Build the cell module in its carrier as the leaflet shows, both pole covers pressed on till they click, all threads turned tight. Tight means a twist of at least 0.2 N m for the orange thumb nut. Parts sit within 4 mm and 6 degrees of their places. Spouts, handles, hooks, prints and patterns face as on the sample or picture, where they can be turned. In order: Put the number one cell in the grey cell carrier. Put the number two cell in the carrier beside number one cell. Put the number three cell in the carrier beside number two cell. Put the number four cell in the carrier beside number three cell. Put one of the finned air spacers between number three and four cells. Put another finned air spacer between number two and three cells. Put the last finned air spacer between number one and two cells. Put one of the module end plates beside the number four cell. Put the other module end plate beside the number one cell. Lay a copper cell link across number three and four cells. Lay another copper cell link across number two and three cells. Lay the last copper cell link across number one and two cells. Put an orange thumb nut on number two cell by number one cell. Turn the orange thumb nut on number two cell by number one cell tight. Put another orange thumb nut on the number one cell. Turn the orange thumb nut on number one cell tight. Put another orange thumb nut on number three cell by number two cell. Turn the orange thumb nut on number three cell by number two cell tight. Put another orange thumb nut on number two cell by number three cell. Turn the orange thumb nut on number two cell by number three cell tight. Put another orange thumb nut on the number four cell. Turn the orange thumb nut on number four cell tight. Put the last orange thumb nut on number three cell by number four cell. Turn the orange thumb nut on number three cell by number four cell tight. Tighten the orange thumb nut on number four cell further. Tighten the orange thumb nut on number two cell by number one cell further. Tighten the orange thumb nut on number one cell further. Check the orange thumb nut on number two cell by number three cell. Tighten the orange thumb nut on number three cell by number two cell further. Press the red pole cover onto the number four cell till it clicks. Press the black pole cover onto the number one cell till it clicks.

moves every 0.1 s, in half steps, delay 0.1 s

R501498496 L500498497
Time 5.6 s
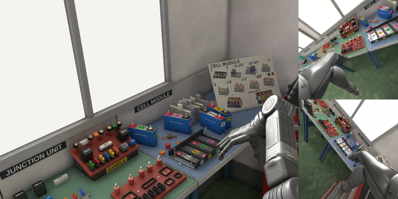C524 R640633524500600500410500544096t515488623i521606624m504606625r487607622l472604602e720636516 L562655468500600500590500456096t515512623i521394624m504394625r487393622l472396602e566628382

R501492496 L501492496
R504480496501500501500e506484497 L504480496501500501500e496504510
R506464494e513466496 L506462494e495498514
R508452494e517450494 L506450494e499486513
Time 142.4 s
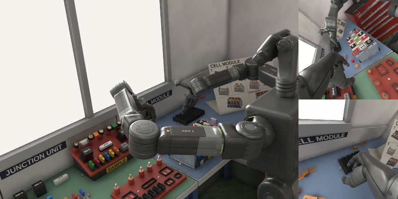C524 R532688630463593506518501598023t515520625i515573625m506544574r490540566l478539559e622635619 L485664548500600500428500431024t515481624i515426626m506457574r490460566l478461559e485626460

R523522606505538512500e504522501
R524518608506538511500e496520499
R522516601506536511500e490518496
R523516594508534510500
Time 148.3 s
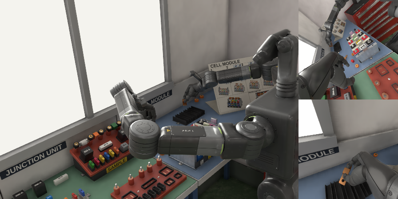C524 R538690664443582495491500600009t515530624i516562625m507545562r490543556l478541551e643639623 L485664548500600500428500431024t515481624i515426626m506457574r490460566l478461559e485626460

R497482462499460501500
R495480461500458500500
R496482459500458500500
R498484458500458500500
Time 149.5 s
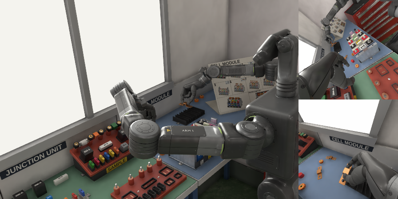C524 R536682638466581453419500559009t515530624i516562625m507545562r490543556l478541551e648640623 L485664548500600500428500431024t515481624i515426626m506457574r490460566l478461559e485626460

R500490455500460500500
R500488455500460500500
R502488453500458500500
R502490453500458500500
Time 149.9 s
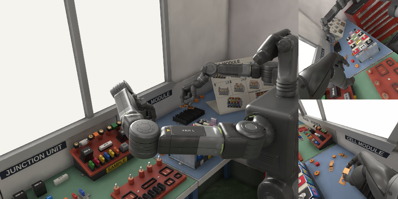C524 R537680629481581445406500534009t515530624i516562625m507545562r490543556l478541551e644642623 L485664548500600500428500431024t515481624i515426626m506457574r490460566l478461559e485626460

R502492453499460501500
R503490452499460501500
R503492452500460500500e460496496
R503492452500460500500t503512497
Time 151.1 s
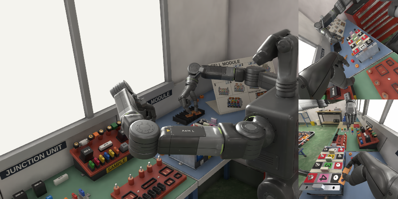C524 R541677600529581449413500451009t517530624i516562625m507545562r490543556l478541551e622645619 L485664548500600500428500431024t515481624i515426626m506457574r490460566l478461559e485626460

R516500452500460500500
R515504457500462500500
R515510462499468499500t500511497
R510508477499480499500
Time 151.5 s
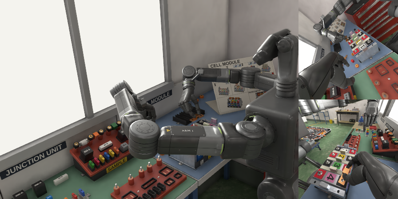C524 R543678591541581459429500429009t517530624i516562625m507545562r490543556l478541551e615644616 L485664547500600500428500431024t515481624i515426626m506457574r490460566l478461559e485626460

hold
hold
hold
R501502501501498501500
R500510500503498503500
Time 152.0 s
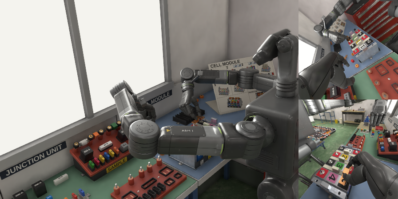C524 R544679589544581461434500425009t516530624i516562625m507545562r490543556l478541551e613645615 L485664548500600500428500431024t515481624i515426626m506457574r490460566l478461559e485626460

R501514499503498503500
R503514500
R504514501
R503514500
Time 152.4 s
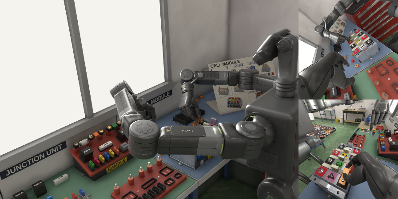C524 R544681589544582463435500424009t516530624i516562625m507545562r490543556l478541551e613646615 L485664547500600500428500431024t515481624i515426626m506457574r490460566l478461559e485626460

hold
hold
R503498500
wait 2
Rt501506499i501494499
Rt500501500i500499500
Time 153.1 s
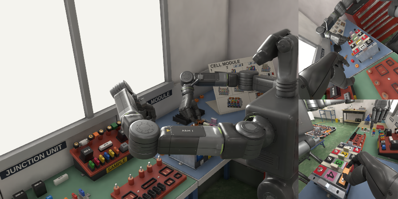C524 R544684589544582463435500424009t516530624i516562625m507545562r490543556l478541551e613647615 L485664547500600500428500431024t515481624i515426626m506457574r490460566l478461559e485626460

Rt500499500i500501500
Rt500498500i500501500
hold
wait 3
R501472501
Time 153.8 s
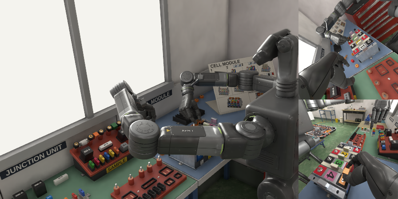C524 R544684589544582463435500424012t515528624i516564626m507545562r490543556l478541551e613647615 L485664547500600500428500431024t515481624i515426626m506457574r490460566l478461559e485626460

R499450501500504503500
R488446508506510508500i500501500m500500501r500500501l500500501e505468507
R479466511509518511500m500499505r500500503l500500503e512472508
R471484514513522512500m500499506r500499503l500499503
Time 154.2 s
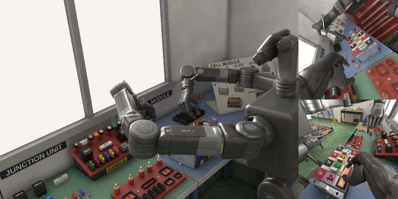C524 R542676590539584463431500427012t516527624i516565626m507545563r490543556l478541552e613644615 L485664547500600500428500431024t515481624i515426626m506457574r490460566l478461559e485626460

R471496514513524512500i499501500r500498507l501498505
R471506514513524512500l501499503
R471508514513524512500m500500502r500500504l500500503
R471512514515524511500r500500502l500500502
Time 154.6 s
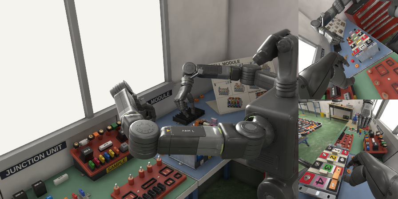C524 R535676593526590465420500440013t515527624i515566626m507544568r490540564l479540557e616641617 L485664547500600500428500431024t515481624i515426626m506457574r490460566l478461559e485626460

R471516514515524511500m500500502r500500502
R470518513515524511500m500500502
R471520511516524509500m500500502l501500501
R471522511517524508500m499500502
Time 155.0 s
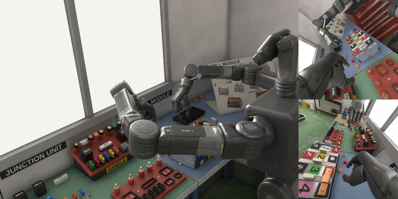C524 R528680596515595471411500454012t515527624i515566626m507543571r490541566l478540558e618641618 L485664547500600500428500431024t515481624i515426626m506457574r490460566l478461559e485626460

R471522511517524508500m499500502
R468524512517524508500m500500502
R468526512517524508500m500500502l500499501e491490498
R468530512517524508500e487490496
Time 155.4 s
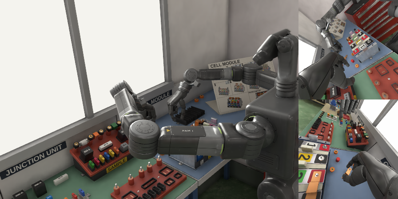C524 R521685599506598481405500469012t515527624i515566626m506543573r490541566l479540559e618641618 L485664547500600500428500431024t515481624i515426626m506457574r490460566l478461559e485626460

R470532513519524506500
R470540513519524503500
R469542510519522503500
R474548508516520503500
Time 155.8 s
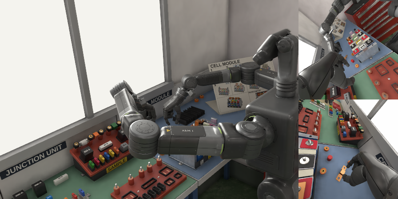C524 R514693602501600493401500485012t515527624i515566626m506543574r490541566l479539560e615639617 L485664547500600500428500431024t515481624i515426626m506457574r490460566l478461559e485626460

R479548508511516502500
R490534505507510501500
hold
R503498500
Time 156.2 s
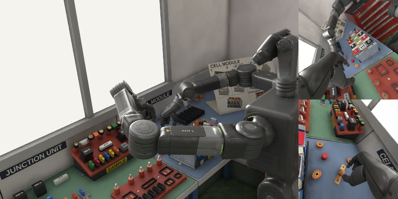C524 R510701604500600500400500495012t515527624i515566626m506543574r490541566l479539560e611641615 L485664547500600500428500431024t515481624i515426626m506457574r490460566l478461559e485626460

hold
hold
R501518501t500495500i500505500
R501536501e493514496
R503544500
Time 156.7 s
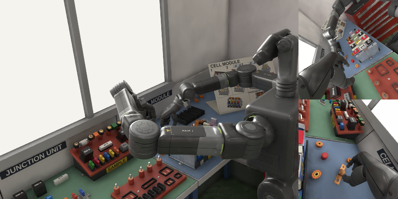C524 R510703604500600500400500495016t515525624i515568626m506543574r490541566l479539560e611642614 L485664547500600500428500431024t515481624i515426626m506457574r490460566l478461559e485626460

R503534500
R503522500
hold
hold
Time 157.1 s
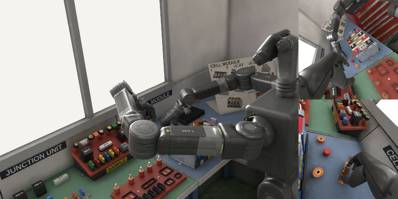C524 R510710604500600500400500495020t515522624i515571626m506543574r490541566l479539560e610645614 L485664547500600500428500431024t515481624i515426626m506457574r490460566l478461559e485626460

hold
Rt500506500i500494500
Rt500511500
Ri500494500
Rt499504500i500494500
Rt500501499i500495499l500500499
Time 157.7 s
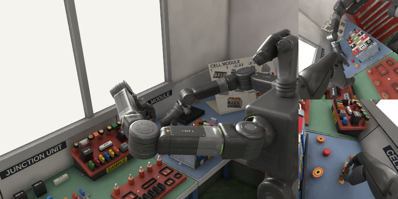C524 R509710604500600500400500495009t515530625i515566626m506543574r490541566l479539560e610645614 L485664547500600500428500431024t515481624i515426626m506457574r490460566l478461559e485626460

Rt500505498i501491497m500500498r500500498l500501498
Rt501511496i502488495m500500497r500500497l501500497
Rt502513496i502490496m500500497l501501497
Rt502514496i502489497m500500497r500500497
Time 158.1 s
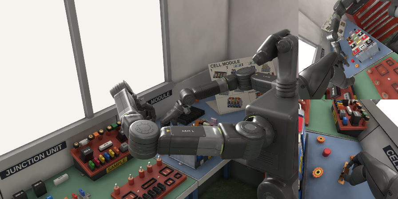C524 R509710604500600500400500495008t515530624i515562625m506543573r490541564l479539558e610645614 L485664547500600500428500431024t515481624i515426626m506457574r490460566l478461559e485626460

Rm500500497r500500497l500500498
Rt501512497m500500497l500500498
Rm500500497r500500497l500500498
hold
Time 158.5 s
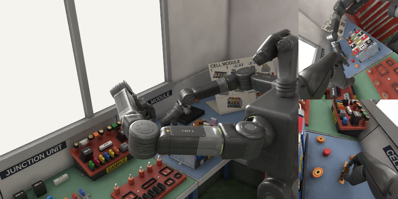C524 R509710604500600500400500495007t515531624i516563625m506544569r490540561l479540555e610645614 L485664547500600500428500431024t515481624i515426626m506457574r490460566l478461559e485626460

R504492498m500500497r500501497l500501498
R504466498
R506436497500498500500m500500497l500501498
R512406489500494500500m500501498r499501498
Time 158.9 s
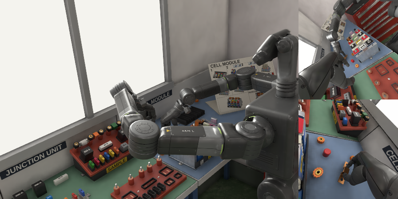C524 R510708604500600500400500495007t515531624i516563625m506544565r491541558l479541553e610644614 L485664548500600500428500431024t515481624i515426626m506457574r490460566l478461559e485626460

R523394478500490500500e518446510
R536390466500484500500e529442513
R548400452500478500500e539450514
R562416440500470500500e543466515
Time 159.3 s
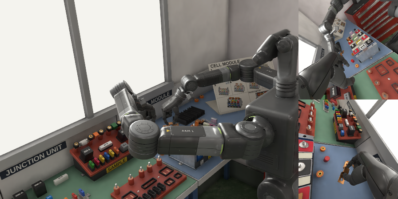C524 R513688600500600500401500488008t515531624i516563625m506545563r490542556l478541551e615634616 L485664547500600500428500431024t515481624i515426626m506457574r490460566l478461559e485626460

R570430431500466500500e546474515
R578448425499464499500e545484513
R581460419499462499500e543490512
R585476415499458499500e537494509
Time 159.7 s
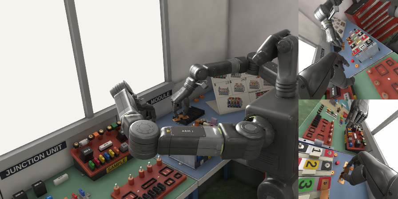C524 R526674587499600501406500467008t515531624i516563625m506545563r490542556l478541551e624628619 L485664547500600500428500431024t515481624i515426626m506457574r490460566l478461559e485626460

R586490413499458499500e533500508
R585506415499458499500e530508508
R581520419499460499500
R565534434499468499500
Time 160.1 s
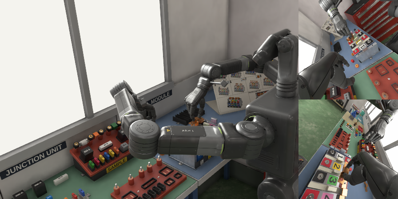C524 R543671570500600501418500442008t515531624i516563625m506545563r490542556l478541551e631627621 L485664547500600500428500431024t515481624i515426626m506457574r490460566l478461559e485626460

R544540457499478499500
R523530478
hold
hold
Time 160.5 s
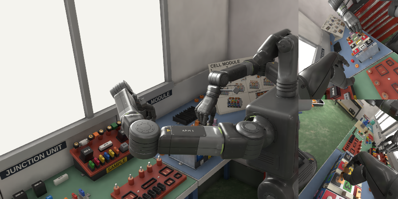C524 R552678561500600500429500429008t515531624i516563625m506545563r490542556l478541551e633632622 L485664547500600500428500431024t515481624i515426626m506457574r490460566l478461559e485626460

hold
hold
R504504498500502503500
R504510498499504504500
R504514498
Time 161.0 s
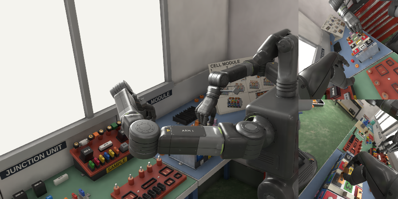C524 R552679560500600500429500430008t515531624i516563625m506545563r490542556l478541551e633632622 L485664547500600500428500431024t515481624i515426626m506457574r490460566l478461559e485626460

R503514500
R503516500
R503514500
R503508500
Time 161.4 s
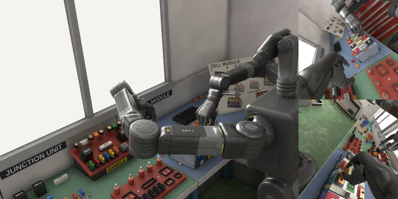C524 R553682560499600499428499431008t515531624i516563625m506545563r490542556l478541551e634634622 L485664548500600500428500431024t515481624i515426626m506457574r490460566l478461559e485626460

R503500500501500501500
hold
hold
hold
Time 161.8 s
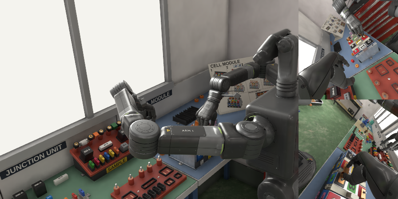C524 R553684560498600500428499431008t515531624i516563625m506545563r490542556l478541551e634635622 L485664547500600500428500431024t515481624i515426626m506457574r490460566l478461559e485626460

Rt501506499i500494499
Rt499500500i500499500
Rt500499500i500501500
Rt500498500i500501500
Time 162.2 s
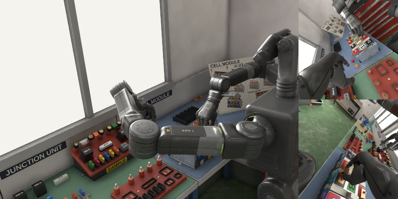C524 R553683560498600500428499431009t515530624i515564626m506545563r490542556l478541551e634634622 L485664547500600500428500431024t515481624i515426626m506457574r490460566l478461559e485626460

Ri500501500
hold
R503500500
hold
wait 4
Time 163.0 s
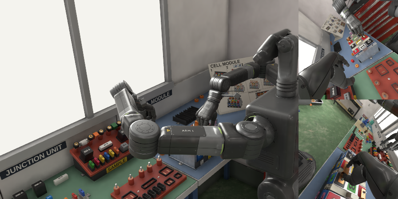C524 R553684560498600500428499431011t515529624i515566626m506545563r490542556l478541551e634635622 L485664547500600500428500431024t515481624i515426626m506457574r490460566l478461559e485626460

R500472503500502500500t500498500
R493448510500506500500e497470497
R470446530500518500500t500499500m500500501r500500501e494466497
R450464549500532500500m500499505r500498503l501498502e490472496
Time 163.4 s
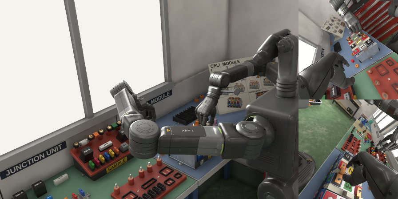C524 R551677562498600500426499433012t515528624i515566626m506545563r490542556l478541551e634632622 L485664548500600500428500431024t515481624i515426626m506457574r490460566l478461559e485626460

R438482563500540500500i500501499m500499504r500499506l500498505
R435494566500540500500m500498505r500499504l500499504
R435506566500540500500m500498504l500500503
R435510566500540500500m500499504r500500502
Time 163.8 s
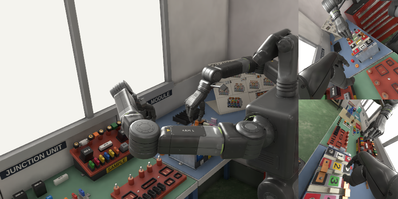C524 R539675574499600500411499454012t515528624i516566625m506543569r490540561l478539556e630628621 L485664548500600500428500431024t515481624i515426626m506457574r490460566l478461559e485626460

R437512564500540500500l501500502e466494490
R437514564501540501500m500501502r500500502
R437518564501540501500r500500502l500500502
R435520563501540501500m500501502r500500502l500500502
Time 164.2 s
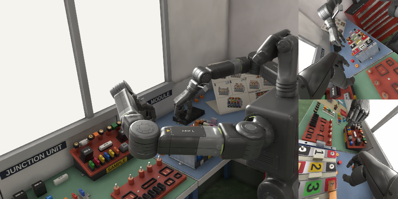C524 R525678587500600500402500481012t515528624i516567625m507542572r490540563l479539558e624628619 L485664547500600500428500431024t515481624i515426626m506457574r490460566l478461559e485626460

R434522564500540500500r500500502
R434522564500540500500e449504479
R435526566501540501500r500500501
R435528566501542501500
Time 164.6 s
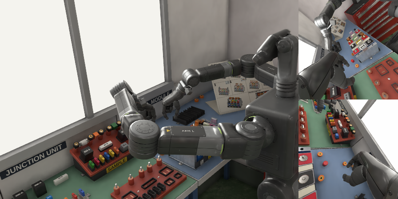C524 R512682600500600500400500508012t515528624i516567625m507543574r490540566l478539559e614629616 L485664548500600500428500431024t515481624i515426626m506457574r490460566l478461559e485626460

R437534564501542501500
R437536564501540501500
R437544564500540500500
R438550563500538500500
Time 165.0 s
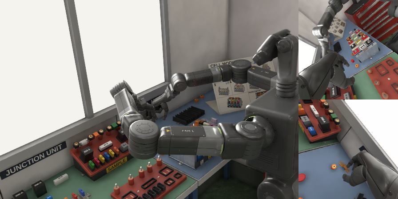C524 R498689614500600500407500536012t515528624i516567625m507543574r490540566l478539560e602633609 L485664547500600500428500431024t515481624i515426626m506457574r490460566l478461559e485626460

R450554549501532501500
R466552534501522501500
R485534516501512501500
hold
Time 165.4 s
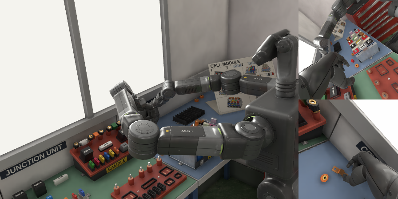C524 R489700623501600499416501554012t515528624i516567625m507543574r490540566l478539560e588641597 L485664547500600500428500431024t515481624i515426626m506457574r490460566l478461559e485626460

hold
hold
hold
R503518500t500495500i500504500
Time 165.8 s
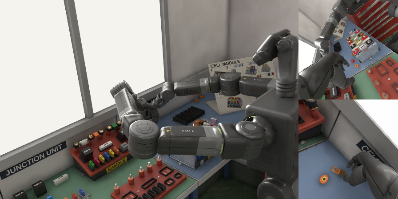C524 R488701623500600500416500555012t515528624i516567625m507543574r490540566l478539560e586643596 L485664547500600500428500431024t515481624i515426626m506457574r490460566l478461559e485626460

R501536501
R503544500
R503536500t500498500
R506522500
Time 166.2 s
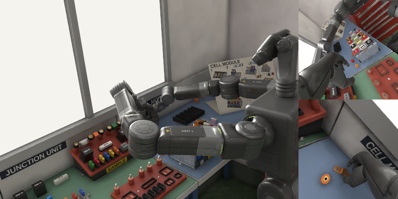C524 R488707623500600500416500554019t515523624i516571625m507543574r490540566l478539560e585646594 L485664547500600500428500431024t515481624i515426626m506457574r490460566l478461559e485626460

hold
hold
hold
R503496500500502500500
Rt500505500i499496500
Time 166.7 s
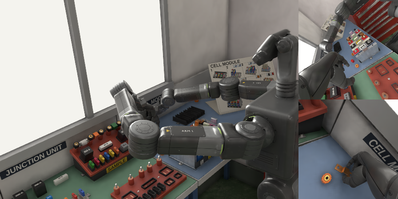C524 R488710623500600500416500555019t515523624i516571625m507543574r490540566l478539560e585648594 L485664547500600500428500431024t515481624i515426626m506457574r490460566l478461559e485626460

Rt500511500i500491500
Rt500503500i500497500
Rt501505499i501496499m500500499r500500499l501500499
Rt501507498i501493498m500500497r500500497l501500497
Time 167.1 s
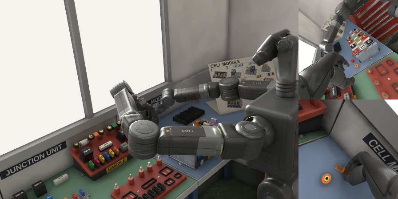C524 R488710623500600500417500555011t515529624i515565625m507543574r490540566l478539559e585648593 L485664547500600500428500431024t515481624i515426626m506457574r490460566l478461559e485626460

Rt501513497i501489497
Rt501511497m500500497r500500497l501500497
Rm500500497r500500497
Ri502490497m500500497l501500498
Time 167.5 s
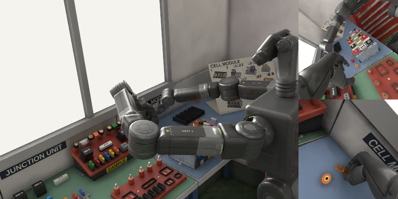C524 R488710623500600500417500555007t515531624i515563624m507543570r490540562l479539556e585648593 L485664547500600500428500431024t515481624i515426626m506457574r490460566l478461559e485626460

Rm500500497r500500497l500500498
Rm500500497l500500498
R504494498
R505474494m500500497r500501498l500501498
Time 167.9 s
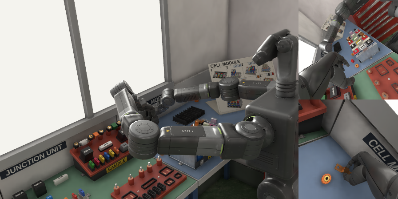C524 R488710623500600500417500555007t515531624i516564624m507543566r490540559l479539554e585648593 L485664547500600500428500431024t515481624i515426626m506457574r490460566l478461559e485626460

R512450487
R525428469501504501500
R540424447500508500500m500501499r500501499l500501499
R549428431500510500500
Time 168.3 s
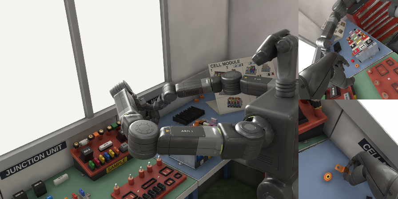C524 R491700619500600500418499557007t515531624i516564624m507543564r490541558l479540552e589643599 L485664548500600500428500431024t515481624i515426626m506457574r490460566l478461559e485626460

R553434424499510499500
R555442418499510499500m500501499r499501499l500501499
R555446418499512499500
R557450416500512500500
